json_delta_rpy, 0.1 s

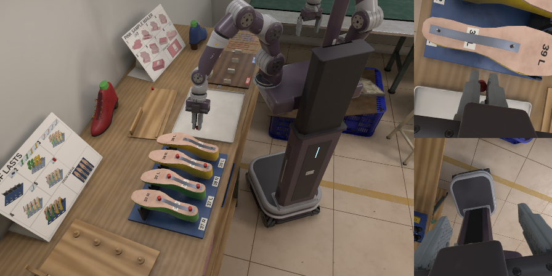R 321 -135 1111, 0 0 -100, 0 -100 0, 94. L -87 567 1007, -32 19 -93, 47 88 2, 13. Base. Camera -981 711 1946, 65 -13 -75, -25 -97 -4

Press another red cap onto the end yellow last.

{"left": {"position": {"x": -23.4, "y": -8.4, "z": -2.5}, "rotation": {"roll": 0.0, "pitch": -0.2, "yaw": 3.1}, "grip": 0.00}}
